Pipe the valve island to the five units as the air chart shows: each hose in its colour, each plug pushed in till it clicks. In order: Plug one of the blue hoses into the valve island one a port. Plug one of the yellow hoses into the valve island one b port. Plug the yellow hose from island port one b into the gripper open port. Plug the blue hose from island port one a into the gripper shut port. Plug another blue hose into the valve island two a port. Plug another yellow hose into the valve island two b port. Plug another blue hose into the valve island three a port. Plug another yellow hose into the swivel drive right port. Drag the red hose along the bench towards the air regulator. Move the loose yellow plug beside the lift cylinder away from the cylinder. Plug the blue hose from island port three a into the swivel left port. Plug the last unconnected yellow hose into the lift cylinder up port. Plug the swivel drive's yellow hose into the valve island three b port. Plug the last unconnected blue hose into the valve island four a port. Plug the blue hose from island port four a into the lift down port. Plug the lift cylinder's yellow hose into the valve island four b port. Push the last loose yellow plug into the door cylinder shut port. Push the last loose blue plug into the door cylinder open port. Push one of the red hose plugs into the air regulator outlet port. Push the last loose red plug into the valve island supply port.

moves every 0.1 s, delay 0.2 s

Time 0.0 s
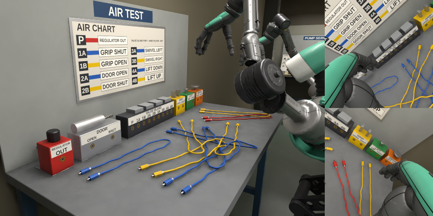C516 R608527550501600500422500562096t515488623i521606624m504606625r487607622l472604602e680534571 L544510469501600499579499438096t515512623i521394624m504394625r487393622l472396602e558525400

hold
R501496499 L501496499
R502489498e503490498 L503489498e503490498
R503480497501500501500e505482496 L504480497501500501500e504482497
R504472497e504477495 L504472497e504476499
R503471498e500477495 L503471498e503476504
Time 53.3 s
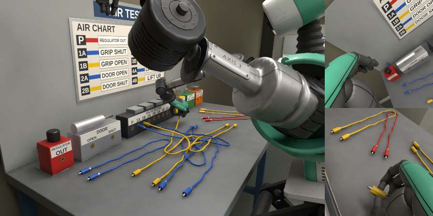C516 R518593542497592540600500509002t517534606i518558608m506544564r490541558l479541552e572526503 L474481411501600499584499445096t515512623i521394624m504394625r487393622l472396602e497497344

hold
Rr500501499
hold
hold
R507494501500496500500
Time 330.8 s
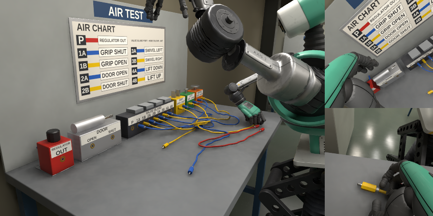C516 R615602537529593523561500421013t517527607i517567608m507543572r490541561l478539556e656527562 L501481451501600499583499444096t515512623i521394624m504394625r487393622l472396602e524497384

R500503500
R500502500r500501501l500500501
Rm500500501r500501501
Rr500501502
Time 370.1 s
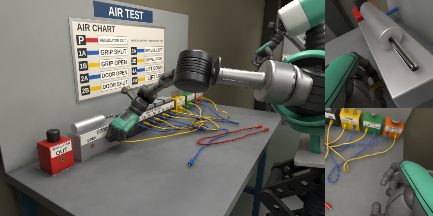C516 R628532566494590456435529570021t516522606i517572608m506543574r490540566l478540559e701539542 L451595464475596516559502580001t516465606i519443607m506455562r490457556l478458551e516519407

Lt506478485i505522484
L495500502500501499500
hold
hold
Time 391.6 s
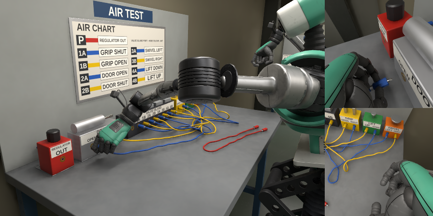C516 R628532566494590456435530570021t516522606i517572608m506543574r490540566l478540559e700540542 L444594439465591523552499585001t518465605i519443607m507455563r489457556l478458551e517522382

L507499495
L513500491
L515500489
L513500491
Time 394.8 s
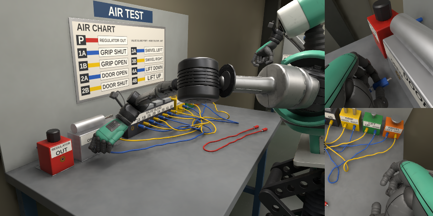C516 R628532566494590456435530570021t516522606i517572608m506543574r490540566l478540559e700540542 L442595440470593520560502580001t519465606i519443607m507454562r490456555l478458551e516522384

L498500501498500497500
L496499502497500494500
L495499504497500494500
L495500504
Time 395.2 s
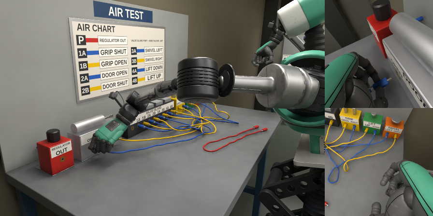C516 R628532566494590456435529570021t516522606i517572608m506543574r490540566l478540559e700540542 L442595440473595518560502580001t519465606i519443607m507454562r490456555l478458551e516522385

L496500503499500499500
L496500502
L496499502
L497499502
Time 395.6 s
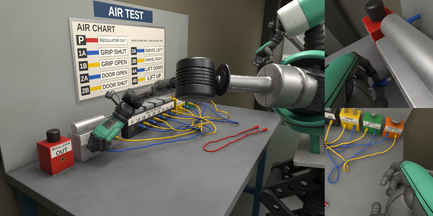C516 R628532566494590456435530570021t516522606i517572608m506543574r490540566l478540559e700540542 L440595441477596516560501580001t519465606i519443607m507454562r490456555l478458551e516523389

L498499502
hold
hold
hold
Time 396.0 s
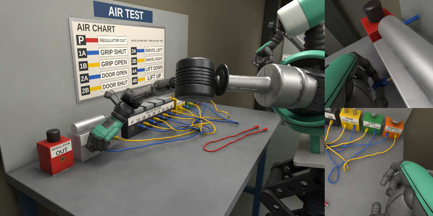C516 R628532566494590456435529570021t516522606i517572608m506543574r490540566l478540559e700540542 L440595442477596515560501580001t519465606i519443607m507454562r490456555l478458551e515523391

hold
L498499501
L496499502
L495499504
L494499505500501500500
L492499506
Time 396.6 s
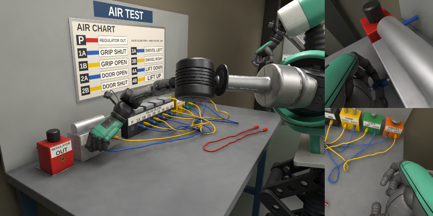C516 R628532566494590456435529570021t516522606i517572608m506543574r490540566l478540559e700540542 L439595442477596515560501580001t518465606i519443607m507454562r490456555l478458551e515523391

L491499507
hold
hold
hold
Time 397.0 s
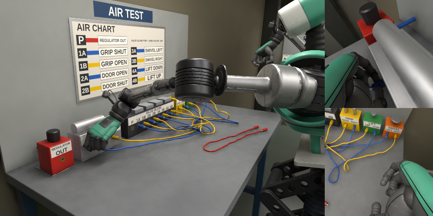C516 R628532565494590456435529570021t516522606i517572608m506543574r490540566l478540559e700540542 L437595443477596515560502580001t517465605i519443607m507454562r490456555l478458551e515524394

hold
L499500501
L502500498
L502500498
hold
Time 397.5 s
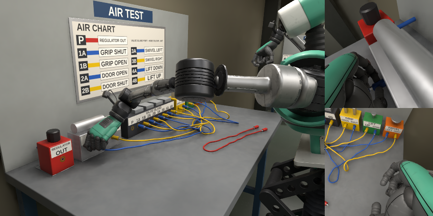C516 R628532566494590456435529570021t516522606i517572608m506543574r490540566l478540559e700540542 L438595443477596516560501580001t518465605i519443607m507454562r490456555l478458551e515523393

hold
L501500500
hold
L501500500500500500500t501488493i503512493
Lt499500500i500501500
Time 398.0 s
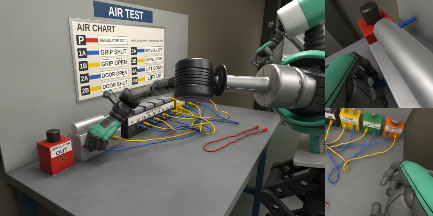C516 R628532566494590456435530570021t516522606i517572608m506543574r490540566l478540559e700540542 L438595443477596516560501580001t519465606i519443607m507454562r490456555l478458551e515523392

L500500499501500501500t500501500i500499500
L500500499t499502500i500499500
L501496498t499502499i500499499
L503490497t499502499i500498499
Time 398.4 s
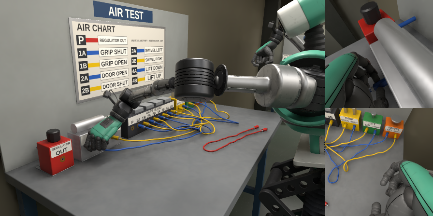C516 R628532566494590456435530570021t516522606i517572608m506543574r490540566l478540559e701540542 L438595443477596516560501580003t519466606i518441608m507454562r490456555l478458551e515523392

L509482493500500499500t499508501i499491500m500501504r500502504l500502503
L517477488499500499500t498512501i498488500m500501506r500501503l500501503e505485479
L527476485499502500500r500502506l501502506e508484469
L537476486500504500500t499503499m500500506r500501503l501501503
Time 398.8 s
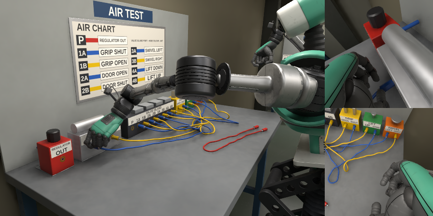C516 R627532566494590456435530570021t516522606i517572608m506543574r490540566l478540559e700540542 L440592441477596516560501580009t518471606i518438607m507455563r490457556l478458551e516521389

L541481495501508500500i500499500m500500506r501503504
L540488510502513501500m500501505r500502503l500500502
L537495521502517501500t500499500r500501503
L534498527502519501500m500501501
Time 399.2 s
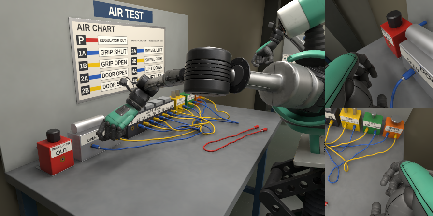C516 R628532566494590456435530570021t516522606i517572608m506543574r490540566l478540559e701540542 L455581437477596518566501575021t517479606i517429607m507456572r490460562l478460556e520516375

L531499528503519501500r500499502l500500502
L531499527503518501500
L530500525503517501500e501499497
L528500524503516501500l501501501e501497498
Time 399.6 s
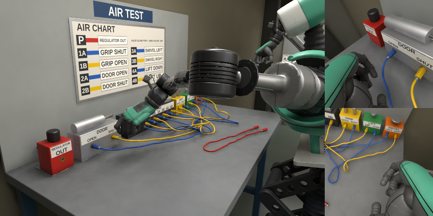C516 R628532566494590456435530570021t516522606i517572608m506543574r490540566l478540559e701540542 L469580449481594528584501555020t517478606i517429607m507457574r490460565l478460559e522517369

L523499520502513500500
L517499514501510500500
L510500509501507500500
hold
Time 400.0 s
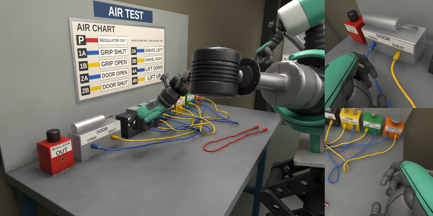C516 R628532566494590456435530570021t516522606i517572608m506543574r490540566l478540559e701539541 L480580458486593534593500537020t517478606i517429607m507457574r490460566l479461560e522516369

hold
hold
L499501505501496497500t500495500i500505500
L499502510503493494500
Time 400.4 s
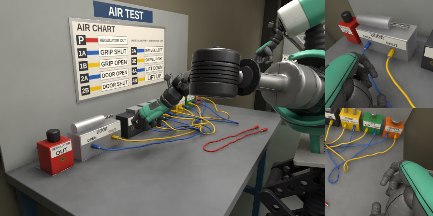C516 R628532566494590456435530570021t516522606i517572608m506543574r490540566l478540559e701539541 L482580459488593535595500533020t517478606i517429607m507457574r490460566l479461560e522516368

L498503516504489492500t501496500
L497504519505487490500t500499499i500502499l500500499
L497505521506485489500t501492497i502508496m500500498r500500498l500499498
L497505522507485489500t500499500i500500501m500500501r500500501l500499500
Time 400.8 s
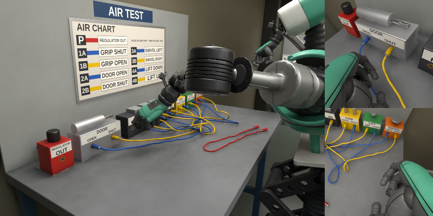C516 R628532566494590456435529570021t516522606i517572608m506543574r490540566l478540559e701539541 L481581464492592538590490543013t517473606i517433607m507457574r490460566l479461560e520515373

L497505522508485489500t501496499i501504499m500500499r500500499l500500499
L497505521508485490500t500504502i499496502m499500501r500500501l500500501
L497505521509485490500
L498506521509485491500
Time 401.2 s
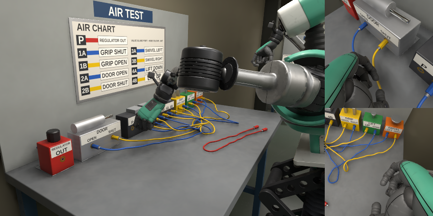C516 R628532566494590456435529570021t516522606i517572608m506543574r490540566l478540559e701539541 L480583474497589546575472560007t518469605i518437606m507457573r490460565l479461559e517516384

L498506520510485491500e498503516
L498505520510486492500
L498505519510486493500
L499505518509487494500
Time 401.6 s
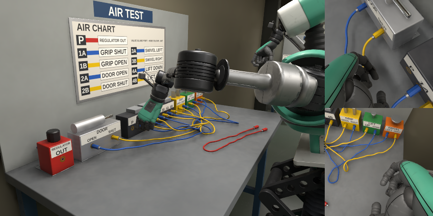C516 R628532566494590456435530570021t516522606i517572608m506543574r490540566l478540559e701539541 L479586482498583556556455569012t517473607i518434607m506457574r490460566l478461559e516518392

L499504514508490496500
L499502509506494497500
L500501504503497498500
hold
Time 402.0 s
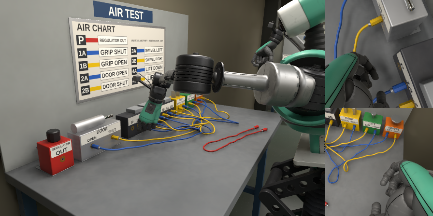C516 R628532566494590456435530570021t516522606i517572608m506543574r490540566l478540559e701539541 L479588490494576565540443571012t517473607i518434607m506457574r490460566l478461559e515520398

hold
hold
L509493493
L520486487500501501500
L532480486498505502500
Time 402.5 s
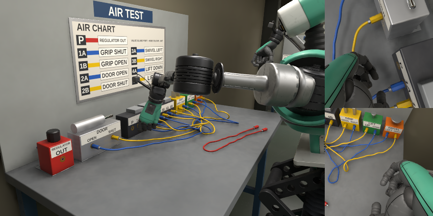C516 R628532566494590456435530570021t516522606i517572608m506543574r490540566l478540559e701539541 L479588490494575566538441571012t517473607i518434607m506457574r490460566l478461559e515521398

L538480490496510502500
L537486498494514503500
L531493505493517504500
L528496510493519505500
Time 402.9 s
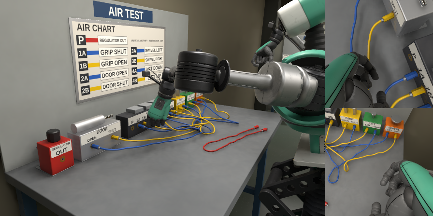C516 R628532566494590456435530570021t516522606i517572608m506543574r490540566l478540559e701539541 L490581486496576565544443569012t517473607i518434607m506457574r490460566l478461559e516517391

L527496511493519505500e501490511
L527496511494518506500
L526496510495518506500
L527497510495518506500
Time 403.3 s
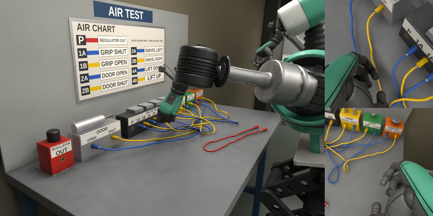C516 R627532566494590456435530570021t516522606i517572608m506543574r490540566l478540559e701539541 L503579488506582557565453560012t517473607i518434607m506457574r490460566l478461559e516514393

L527497510495518507500
L527497510496518507500
L527497510496518507500
L527496510497518507500
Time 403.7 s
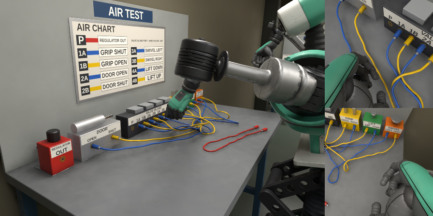C516 R628532566494590456435530570021t516522606i517572608m506543574r490540566l478540559e701539541 L514578492512587548582464544012t517473607i518434607m506457574r490460566l478461559e517511398

L528496510497518508500
L527497510498518508500
L528497510499518508500
L528497510499518508500e504490511
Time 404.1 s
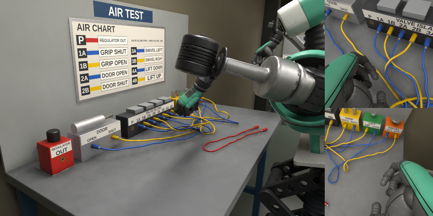C516 R628532566494590456435530570021t516522606i517572608m506543574r490540566l478540559e701539541 L525576496514590540594475523012t517473607i518434607m506457574r490460566l478461559e518509403

L528497509499518508500
L528497510500518508500
L528496510501518508500
L528497509501518507500
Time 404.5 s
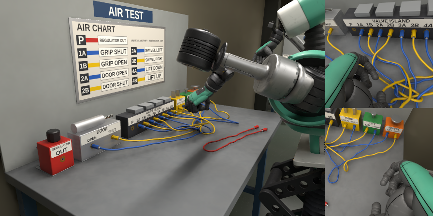C516 R628532566494590456435530570021t516522606i517572608m506543574r490540566l478540559e700540542 L537575500513593535599487498012t517473607i518434607m506457574r490460566l478461559e520505409

L529500508501519506500
L530503507500519505500
L532505506500519503500
L533507505499519502500
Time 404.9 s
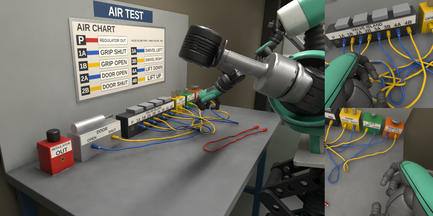C516 R628532566494590456435530570021t516522606i517572608m506543574r490540566l478540559e700540542 L547574503512594533597496475012t517473607i518434607m506457574r490460566l478461559e521504413

L534509504498520501500
L534510503498520501500
L534510503498520501500
L534510504499519501500e505501515
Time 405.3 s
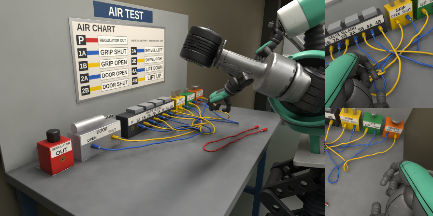C516 R628532566494590456435530570021t516522606i517572608m506543574r490540566l478540559e700540542 L562577506517595527584500446012t517473607i518434607m506457574r490460566l478461559e522504418

L534510504499519501500
L534510504499520502500
L534510503498520502500
L535510504498520502500
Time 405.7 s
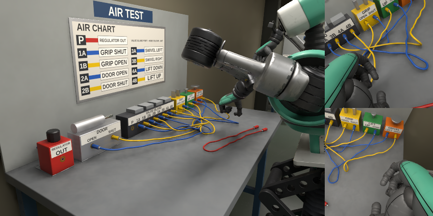C516 R628532566494590456435529570021t516522606i517572608m506543574r490540566l478540559e701539541 L577581507522595520566500425012t517473607i518434607m506457574r490460566l478461559e524505424

L537511504499519501500
L539515504500516501500
L540518504500512501500
L534517503
